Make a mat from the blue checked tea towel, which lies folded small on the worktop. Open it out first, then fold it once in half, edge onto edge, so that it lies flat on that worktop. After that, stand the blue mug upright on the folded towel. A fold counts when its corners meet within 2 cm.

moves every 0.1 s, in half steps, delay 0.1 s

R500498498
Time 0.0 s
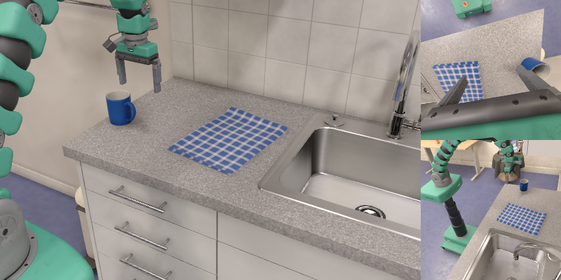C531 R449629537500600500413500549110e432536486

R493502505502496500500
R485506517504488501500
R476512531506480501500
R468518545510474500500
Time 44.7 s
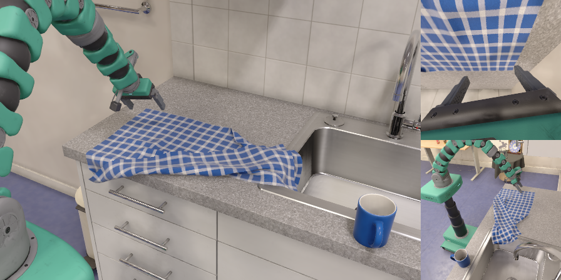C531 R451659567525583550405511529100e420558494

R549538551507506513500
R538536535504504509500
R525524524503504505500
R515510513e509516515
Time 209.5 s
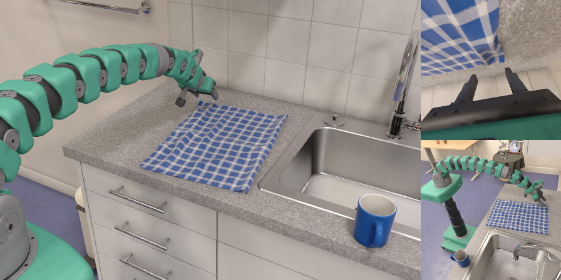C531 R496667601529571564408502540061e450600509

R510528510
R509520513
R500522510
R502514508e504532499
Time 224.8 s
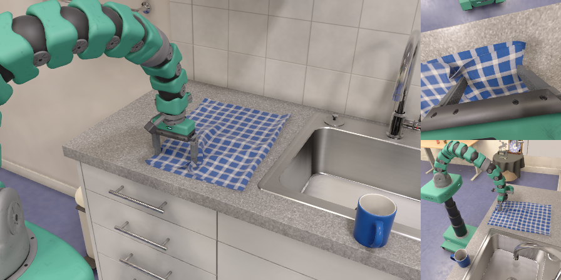C531 R474677517500600502410499544110e457569475

R503502495498500498500
hold
hold
hold
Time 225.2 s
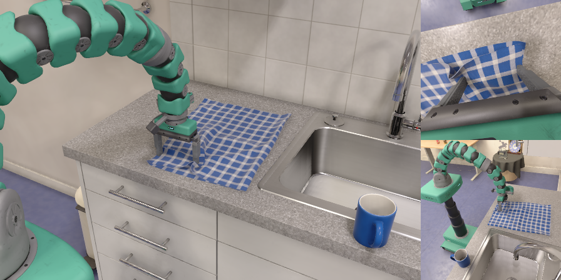C531 R475677517500600501410499544110e458569476

R499498496
R501480496
R505460495498500498490
R518440486
R534434475500498500473
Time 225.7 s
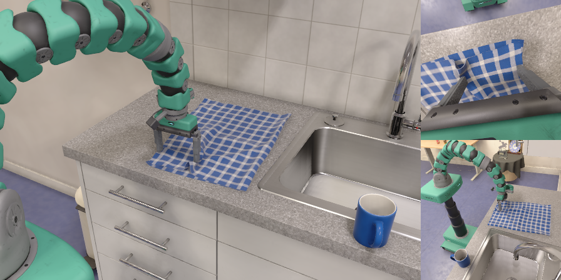C531 R476671516501600500410500544110e458566474

R551452461500496502500
R560478451498496502492
R551492459498496500500
R535494471
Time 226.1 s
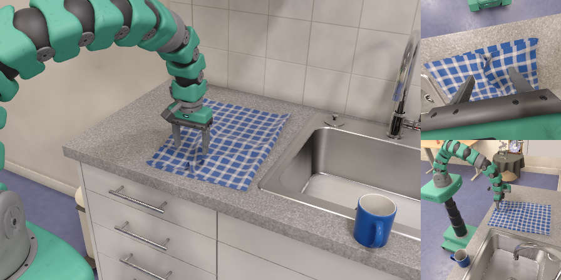C531 R487663508500600501409499542075e465559466

R517496484
hold
hold
R500496500
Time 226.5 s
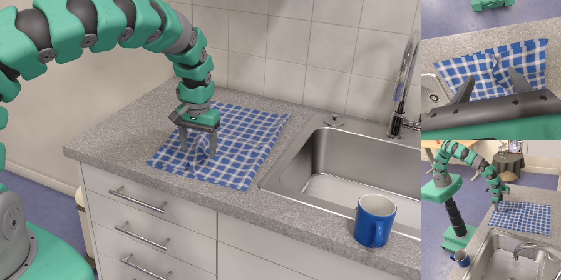C531 R490663505500600500409500541075e468559463

R502498502
R508510509
R515524513
R515532513502500498500
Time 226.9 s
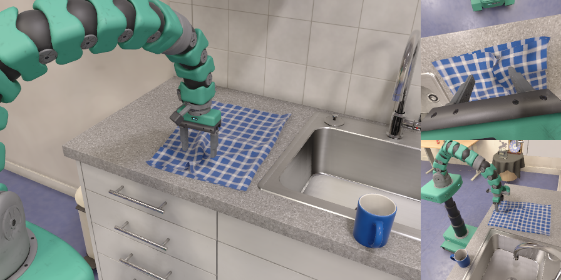C531 R491665507500600500409500541075e467560464

R512534508
R503534504e507522515
R500536500
R499530496
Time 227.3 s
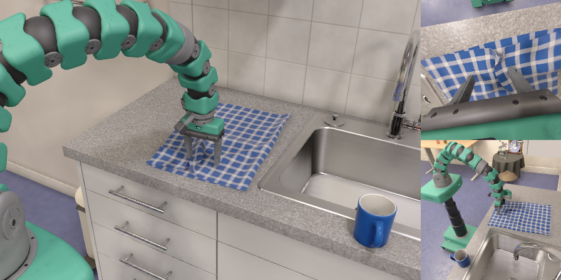C531 R493673508500600501409500541075e468566469

R500518500
R500508500
hold
hold
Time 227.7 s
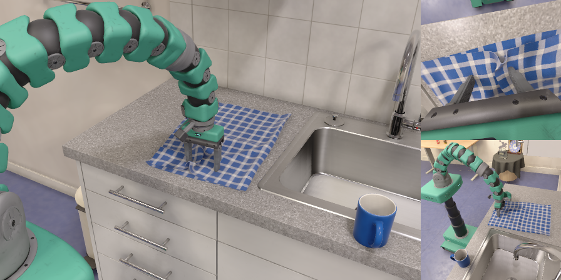C531 R493677508501600501409500541074e468570470

hold
R504500497500500500509
R507500496500500500518
R511500496
R511500494500500498522
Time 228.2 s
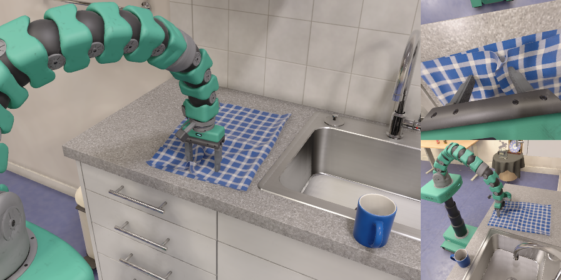C531 R494677508500600501409500541079e469570470

R509500494
R509500494500500500509
R511500494
R509500494
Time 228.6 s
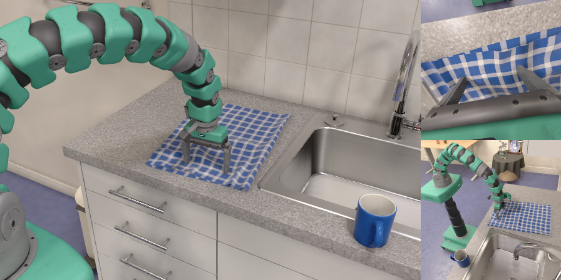C531 R496677507500600501409500541110e470570470

R505500495
hold
hold
hold
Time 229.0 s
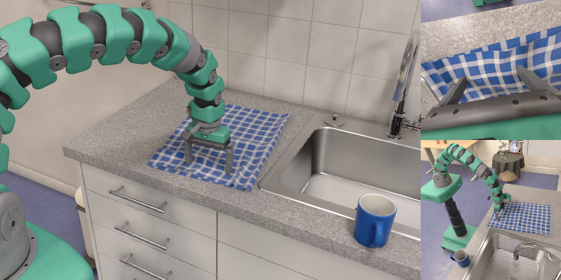C531 R497677507500600501409500541110e470570469

R499480496
R497460495
R495438493
R495424493
R496422491
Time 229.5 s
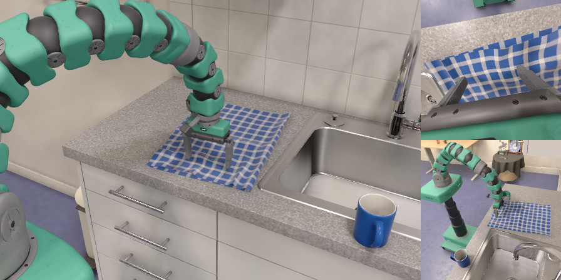C531 R497670506501600501409500541110e470565466

R498424490
R499440494
R497458496498500500500
R497478496
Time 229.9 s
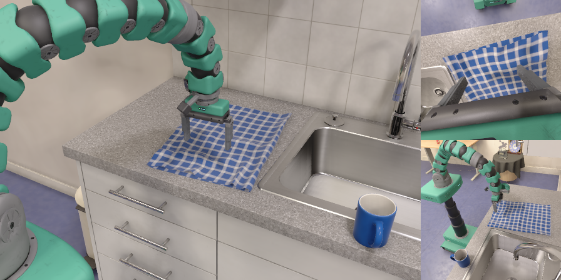C531 R496655505501600501409500541110e470554461

hold
hold
R500496500
R502494498
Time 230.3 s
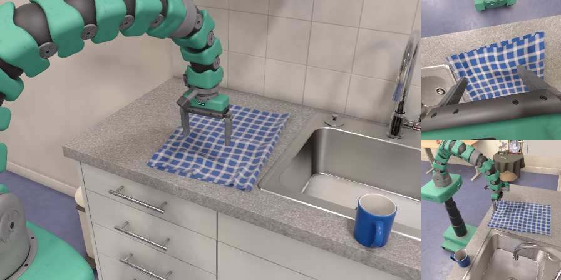C531 R496652504501600501409500541110e469552461

R516488487502502498500
R533482471504506497500
R554474453505508495500
R568470442507510493500
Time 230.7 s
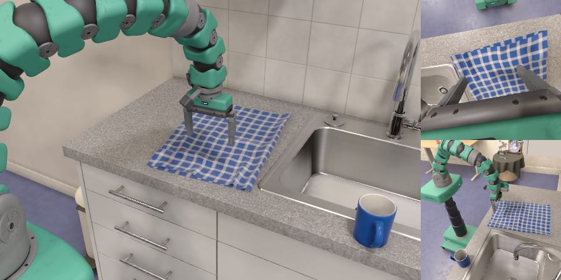C531 R500650502502600502410501543110e471551458

R577474434507512493500
R580482431507512495500
R584490430507512495500e532510435
R584496428507512493500e535510440
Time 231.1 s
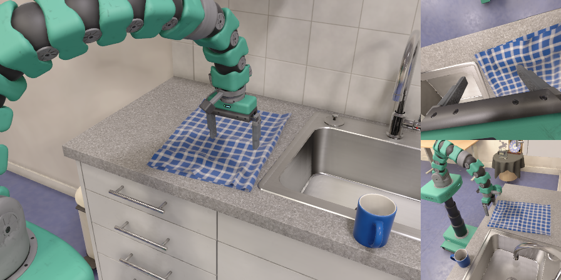C531 R516646489507600507414503550110e479548444

R582496431506512491500e534504446
R586496428507512493500
R586496428509512492500
R586498428509512492500e535508450
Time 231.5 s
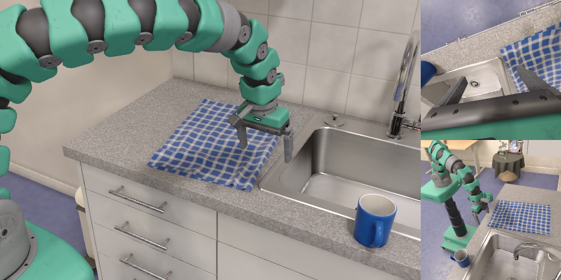C531 R534645474512599511419503558110e487550431

R582498431509512492500
R582498429509512492500
R584496430509512492500e534516465
R586496428509512492500
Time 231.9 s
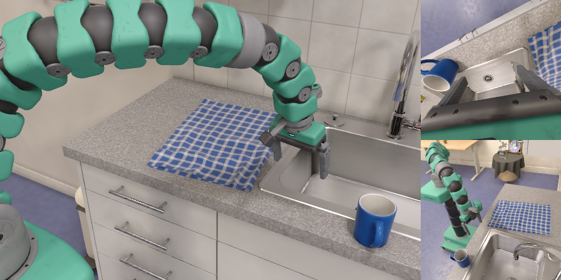C531 R553645459518597517424503565110e494553422

R584500430509510494500
R582498431509510492500
R579504435507512493500
R571508439507512495500
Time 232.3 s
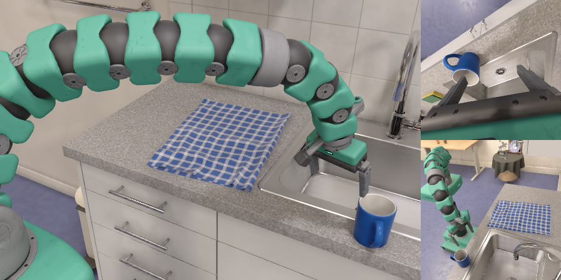C531 R571645445523595522430501571110e501559416

R557508456505508495500
R535508471503504495500
R516500487
hold
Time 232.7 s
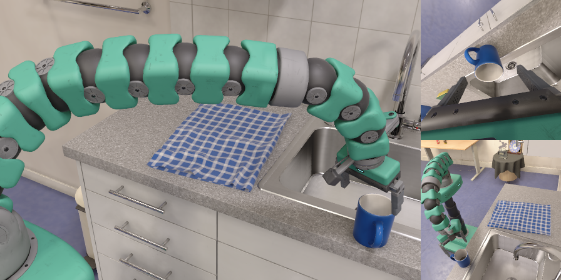C531 R583647435527593524434500575110e508566414

hold
hold
R507516503502500500500
R512534508504500497500
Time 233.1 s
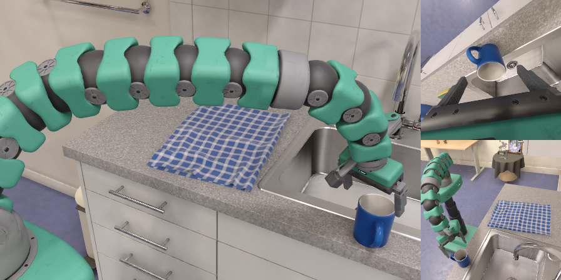C531 R584647434528593524435500576110e508567414

R516552511503500495500
R517554515503500495500
R522556516
R520552516
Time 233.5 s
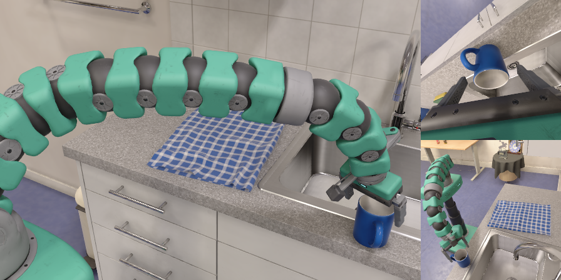C531 R587657437530592527435499576110e512574416

R515540513
R509532506
R504514507
R501502504
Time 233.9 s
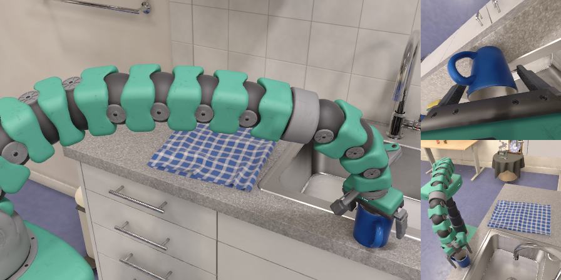C531 R591667439530592526435500576110e515583419

hold
R500498498500500500460
R500496498500500500460
R498498498500500500460
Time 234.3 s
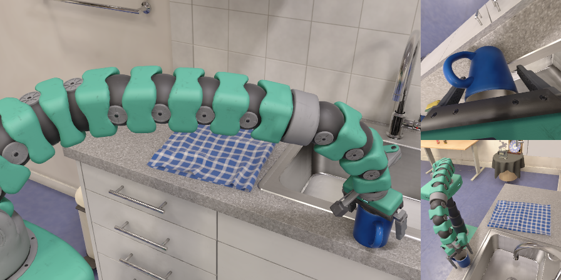C531 R591668440530592527435500576108e515584419

R498498498500500500460
R498498498500500500490
R500498500500500500490
R500498500500500500490
hold
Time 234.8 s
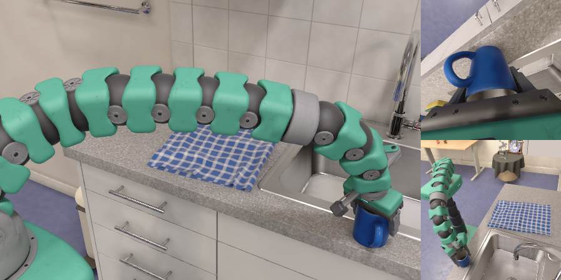C531 R591668440530591527435500576079e515584419

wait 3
R496476503
R494452509
R482434530
R469436551500498500500
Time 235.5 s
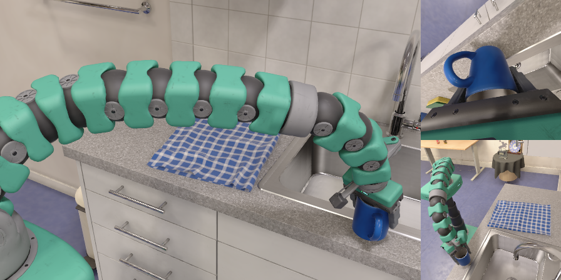C531 R590662441531591527435500576079e514581419

R456458574500496500500
R450480587500496500500
R445496594500496500500
R447494594500494500500
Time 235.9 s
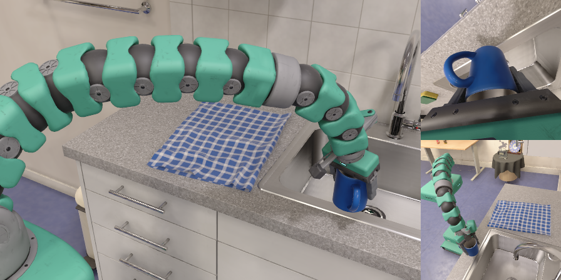C531 R580656458530591527433500574079e508571426

R445492593500494500500
R443496595500494500500
R444494597e467492560
R443494593502496502500
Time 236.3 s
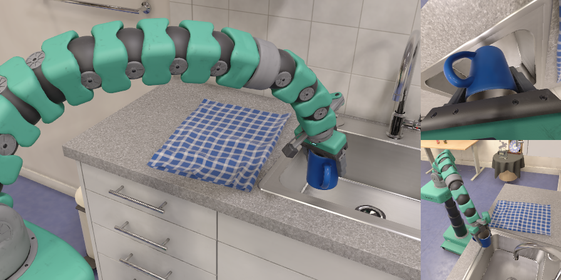C531 R568655479529591528430500572079e501567437

R443494593502494502500
R445494593500494500500
R445494594500496500500
R445494594502496500500
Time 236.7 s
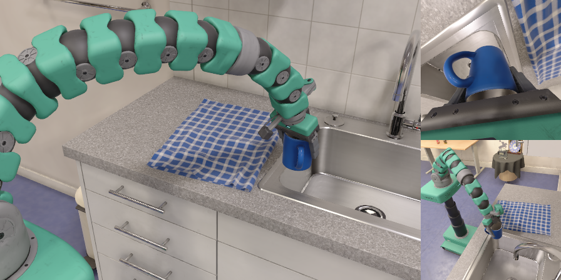C531 R556655499528592529428500569079e494566449

R445494594502494500500
R445494594500494500500
R443494595500494500500
R443496593
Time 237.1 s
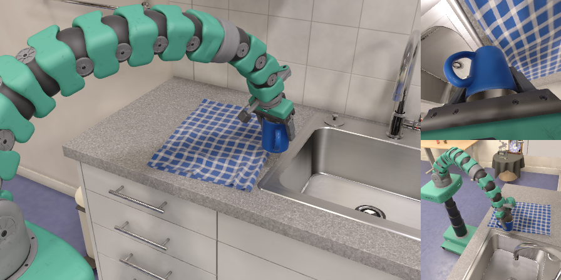C531 R544655520527592530425500566079e486566464

R443496593502496500500
R445496593500494500500
R445492593502494500500
R443494593502496500500
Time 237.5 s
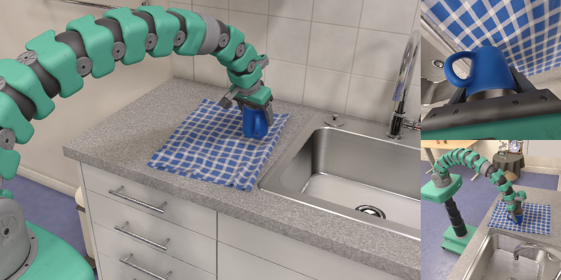C531 R532655540525592531423500564079e477569478

R443496593502496500500
R449496590500496500500
R455512572500496500500
R466528556502496498500
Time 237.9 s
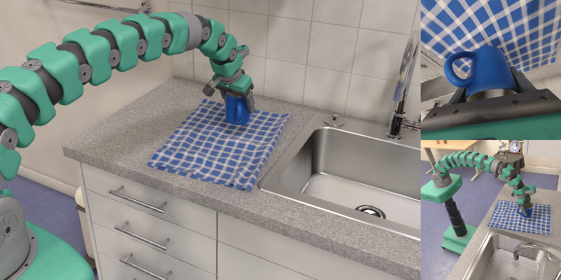C531 R520656559524592532421499562079e468576492

R480538533
R489544515
R496536503
R497522496
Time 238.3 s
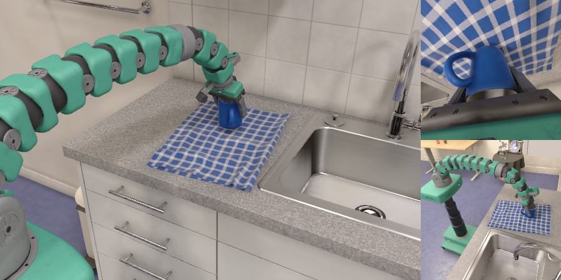C531 R516665566525591532420500561079e464586499

R499508496
hold
hold
hold
R500498498500500500531
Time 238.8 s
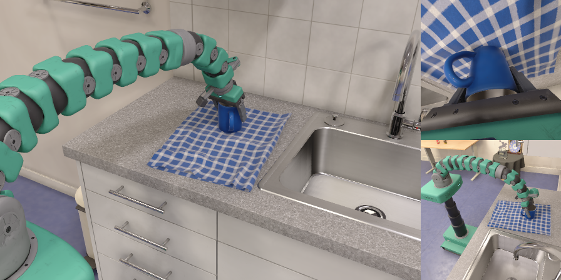C531 R516667566525591533420500561079e464588499

hold
hold
hold
hold
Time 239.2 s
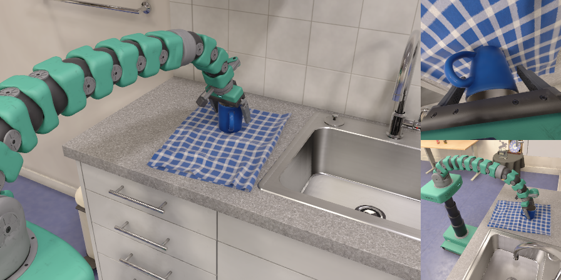C531 R516668566525591533420500561110e464589499

hold
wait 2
R494478491
R489456484
R481432477
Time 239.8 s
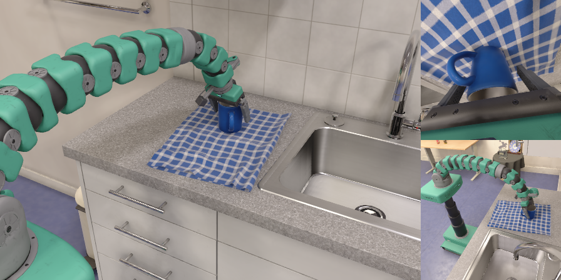C531 R515666565524591532420500561110e464587499

R478418472
R472416461
R469412455
R467414447
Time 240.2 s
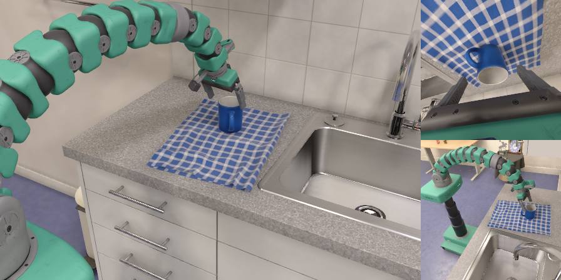C531 R511649558525591533420500561110e462569492

R466422442
R468430441
R471438449
R480452461
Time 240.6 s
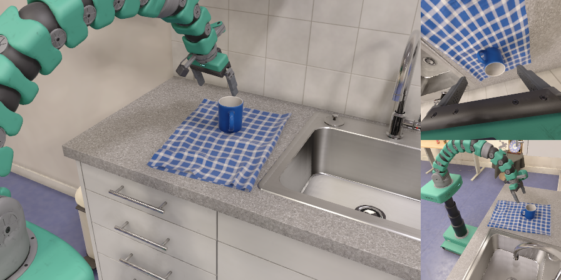C531 R504634547525591533420500560110e459549479

R484468473
R493482485
R499492494
hold
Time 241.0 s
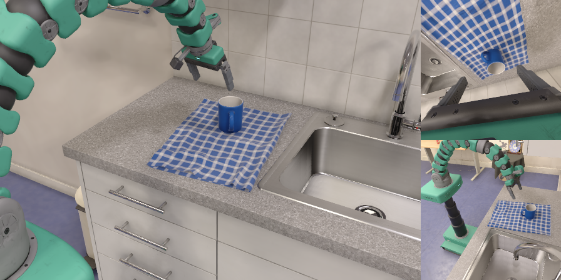C531 R501628542525591533420500560110e458540473

hold
hold
hold
hold
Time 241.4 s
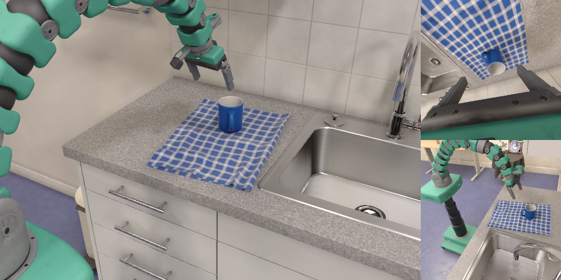C531 R501628542525591533420500561110e458541473

hold
hold
hold
hold
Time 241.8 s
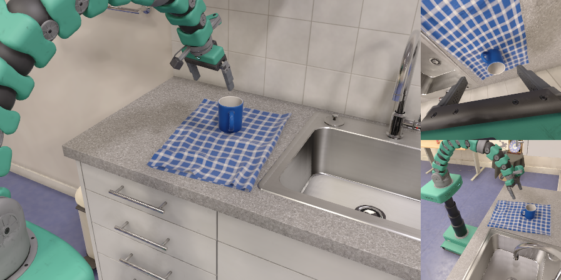C531 R501628542525591533420500561110e458541473

done
